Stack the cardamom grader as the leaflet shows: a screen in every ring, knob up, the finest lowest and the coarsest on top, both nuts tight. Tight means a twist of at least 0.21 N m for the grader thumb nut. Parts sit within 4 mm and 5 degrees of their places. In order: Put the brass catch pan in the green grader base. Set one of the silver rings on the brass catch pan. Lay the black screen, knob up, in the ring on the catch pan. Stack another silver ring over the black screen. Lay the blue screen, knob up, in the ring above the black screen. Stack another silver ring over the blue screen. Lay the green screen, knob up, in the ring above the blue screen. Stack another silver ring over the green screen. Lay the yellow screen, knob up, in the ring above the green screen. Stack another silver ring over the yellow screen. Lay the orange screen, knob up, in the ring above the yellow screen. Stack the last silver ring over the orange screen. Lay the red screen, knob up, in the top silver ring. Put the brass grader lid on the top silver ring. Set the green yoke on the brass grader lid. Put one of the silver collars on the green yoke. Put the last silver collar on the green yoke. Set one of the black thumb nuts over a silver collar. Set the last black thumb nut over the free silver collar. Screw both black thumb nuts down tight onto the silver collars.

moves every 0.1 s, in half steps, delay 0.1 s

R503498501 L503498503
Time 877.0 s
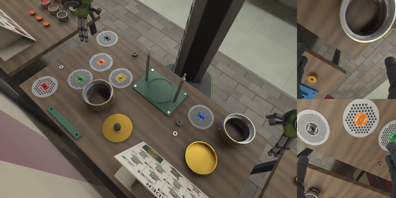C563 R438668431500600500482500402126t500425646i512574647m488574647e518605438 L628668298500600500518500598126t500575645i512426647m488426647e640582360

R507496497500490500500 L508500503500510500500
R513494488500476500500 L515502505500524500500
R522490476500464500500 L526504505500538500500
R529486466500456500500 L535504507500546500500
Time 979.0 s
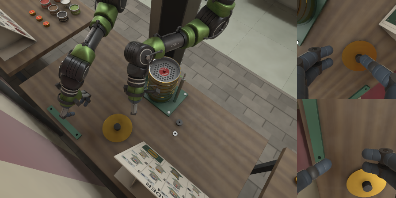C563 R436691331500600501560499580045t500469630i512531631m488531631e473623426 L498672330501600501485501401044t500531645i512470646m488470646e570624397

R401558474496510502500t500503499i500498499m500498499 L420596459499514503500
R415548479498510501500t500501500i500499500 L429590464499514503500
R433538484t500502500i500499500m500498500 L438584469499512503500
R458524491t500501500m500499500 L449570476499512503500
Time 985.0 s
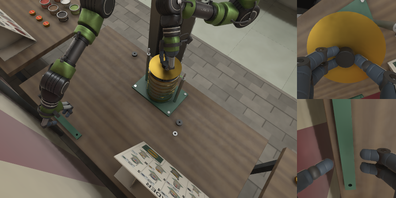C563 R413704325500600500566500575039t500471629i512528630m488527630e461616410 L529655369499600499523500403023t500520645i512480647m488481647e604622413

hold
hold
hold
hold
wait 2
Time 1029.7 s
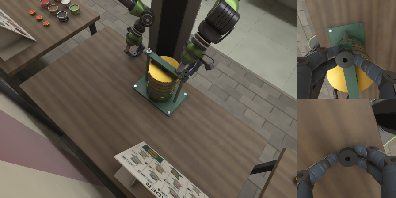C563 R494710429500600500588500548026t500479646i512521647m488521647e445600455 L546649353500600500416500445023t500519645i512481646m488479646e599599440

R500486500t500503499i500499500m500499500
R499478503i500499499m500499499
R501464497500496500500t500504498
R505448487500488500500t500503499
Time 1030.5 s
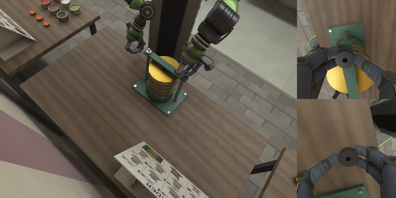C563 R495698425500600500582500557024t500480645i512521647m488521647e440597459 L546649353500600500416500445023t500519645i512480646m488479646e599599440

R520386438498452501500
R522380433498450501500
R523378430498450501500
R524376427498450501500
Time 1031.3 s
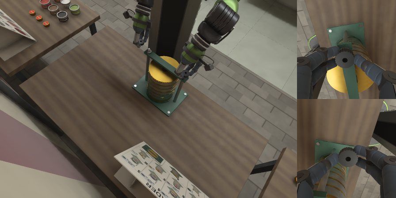C563 R503660404500600501540499591024t500480645i512521647m488521647e445595475 L546649353500600500416500445023t500519645i512480646m488479646e599599440

R529406428498450501500
R528418432498452501500
R527432439498456501500
R523446450498462501500
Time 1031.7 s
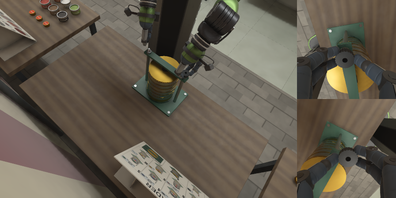C563 R508644392500600500513500599024t500480645i512521647m488521647e455599475 L546649353500600500416500445023t500519645i512480646m488479646e599599440

R517462463500472500500
R511478478500482500500
hold
hold
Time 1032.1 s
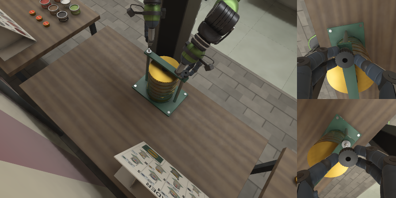C563 R511637385500600500495500600024t500480645i512521647m488521647e462602470 L546649353500600500416500445023t500519645i512480646m488479646e599599440

hold
hold
R500520500
R500538500500502500500
R500548500
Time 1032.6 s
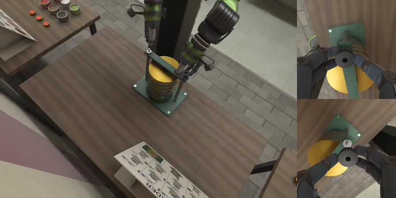C563 R511637384500600500494500600024t500480645i512521647m488521647e462602470 L546649353500600500416500445023t500519645i512480646m488479646e599599440

R499544503
R499534503
R501524502
R501518502
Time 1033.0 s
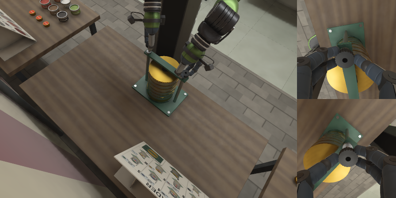C563 R511644384500600500495500600024t500480645i512521647m488521647e461602471 L546649353500600500416500445023t500519645i512480646m488479646e599599440

R500514500
R500514500
R500516500
R501514502
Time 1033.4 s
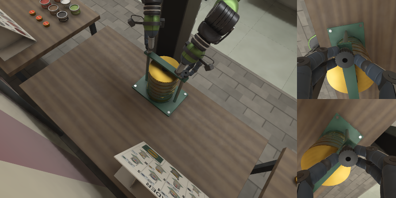C563 R511647384500600500495500600024t500480645i512521647m488521647e461601472 L546649353500600500416500445023t500519645i512480646m488479646e599599440

R500510500
R500506500
hold
hold
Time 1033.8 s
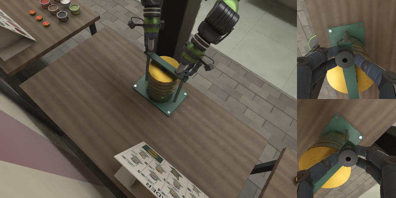C563 R511649384500600500495500600024t500480645i512521647m488521647e461601472 L546649353500600500416500445023t500519645i512480646m488479646e599599440

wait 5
R499500503t500501500 L502500504t500499500i500501500m500502500
R498498505t500499500i500499500m500499500 L504498505t500499500i500501500m500501500
R499496509t500498500i500502500m500502500 L507496506t500501500i500498500m500498500
R498496512t500497500i500503500m500503500 L508496508t500502500i500497500m500496500
R499496513t500497500i500505500m500505500 L510496509t500503499i500495500m500495500
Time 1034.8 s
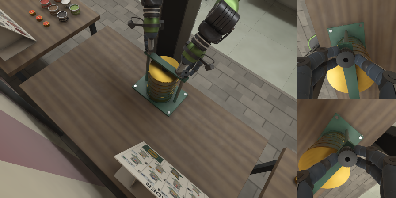C563 R511649385500600500495500600025t500478646i512521646m488521646e460601472 L546649353500600500416500445024t500520646i512481647m488479647e599599440

R497496514t500493500i500508500m500508500 L512496513t500508499i500492500m500492500
R494496518t500490499i500509500m500509500 L511496517t500511499i500490500m500492500
R487496521t500491499 L508498525t500510499
R467498531t500495499 L507498543t500507499
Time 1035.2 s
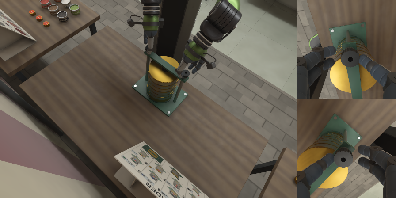C563 R510649387500600500495500600042t500470646i512528647m488529647e459600474 L548648355500600500416500445042t500531646i512473647m488471647e599598442

R454500541t500499500m500501500 L512500560
R464500554t500502500 L528500558
R490500560t500504500 L546500539t500499500
R528500547 L555498501t500497500
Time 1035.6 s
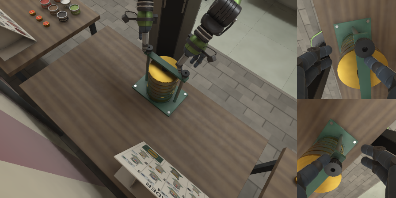C563 R505649393500600500495500600050t500465645i512532647m488532647e455597481 L550648362500600500416500445053t500538645i512468647m488468647e604593449

R556500527 L551500466t500496501
R569500495 L532500435t500496501
R570500469 L512502419t500498501
R547502446t500497501 L483502427
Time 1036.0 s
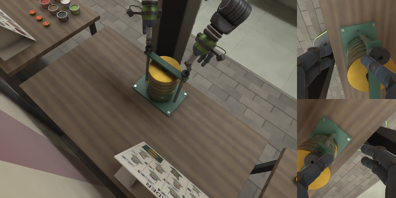C563 R511648399500600500495500600046t500469645i512532647m488532647e448597476 L558648361500600500416500445045t500530645i512468647m488468647e594593453

R517502437t500495501 L461502451t500506501
R476500447t500494501 L446502494t500507501
R442500470 L445500534t500506501
R426500504t500499500 L462498565t500502500
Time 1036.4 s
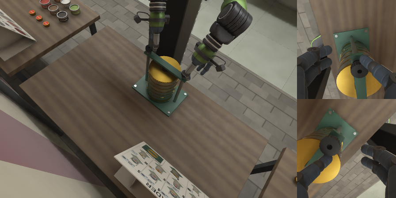C563 R516649391500600500495500600048t500467645i512532647m488532647e456601471 L555648352500600500416500445046t500531645i512468647m488468647e594598444

R429500533t500501500 L486498581
R456500555t500503500 L518500570t500496499
R488498561t500504500 L544500545t500494499
R528498547 L555500501t500495499
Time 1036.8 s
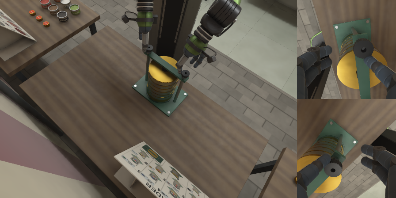C563 R505649393500600500495500600050t500465646i512532647m488532647e455597481 L550648362500600500416500445052t500537646i512468647m488468647e604593449

R557500524t500501500 L553500465t500499500
R570500493 L534502434
R569500467t500499500 L511502422
R547500446t500496500 L483502431t500504501
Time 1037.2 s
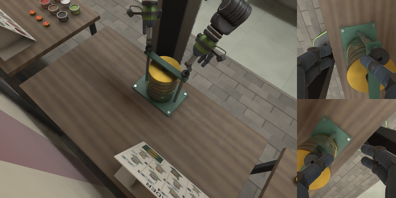C563 R511649399500600500495500600045t500470645i512532647m488532647e448597476 L558648361500600500416500445045t500530645i512468647m488468647e594593453

R516502439t500494500 L459502454t500507501
R475502450t500493501 L446500496t500507501
R443500472 L445500535
R428498504t500500501 L462498565t500501500
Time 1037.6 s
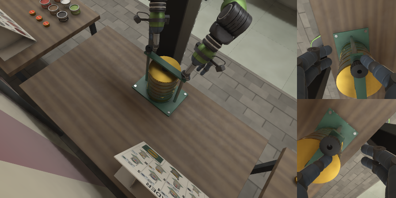C563 R516649390500600500495500600049t500466645i512532647m488532647e456601471 L554649352500600500416500445048t500533645i512468647m488468647e594598444

R429498532t500502500 L487498579t500498500
R455500553 L518498570
R488500561t500504499 L545500546t500494500
R529500549 L555500503t500494499
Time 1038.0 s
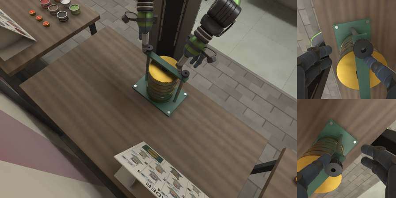C563 R504649392500600500495500600050t500465646i512532647m488532647e455597481 L550649362500600500416500445052t500537646i512468647m488468647e604594449

R556500525 L553500465t500498500
R570500493 L534502434
R569500467t500499500 L511502422t500501500
R548500448t500496501 L483502431t500504500
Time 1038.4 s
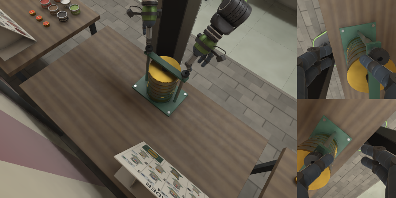C563 R511649399500600500495500600045t500470645i512532647m488532647e448597476 L558648361500600500416500445044t500529645i512468647m488468647e594593453

R516500439t500494501 L459502454t500507501
R475500450t500493501 L446500496t500508501
R443500472 L445500535t500504501
R428500504t500499500 L462498565t500501500
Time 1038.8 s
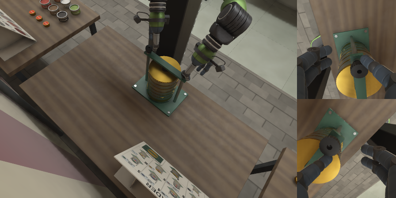C563 R515649390500600500495500600049t500467645i512532647m488532647e456601471 L554649352500600500416500445048t500534646i512468647m488468647e594598444

R429500532t500501500 L487498579t500498500
R455500553t500504500 L518498570t500495499
R488500561 L545500546
R528498547 L555500503t500494499
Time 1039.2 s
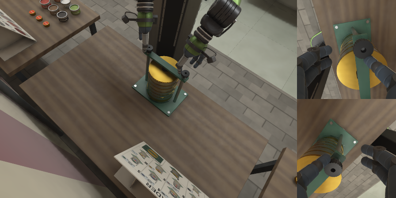C563 R505649392500600500495500600050t500465646i512532647m488532647e455597481 L550649362500600500416500445052t500537646i512468647m488468647e604594448

R556500525 L553500465t500499500
R570500493 L534502434
R571500468 L511502422
R548500448t500496500 L483502431t500504501
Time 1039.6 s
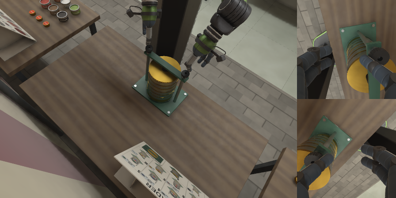C563 R511649399500600500495500600045t500470645i512532647m488532647e448597476 L558649361500600500416500445044t500529645i512468647m488468647e594593453

R516502439t500494501 L459502454t500507501
R474502448t500493501 L446502496t500508501
R443500472t500497500 L445500535
R428498504 L462498565t500501500
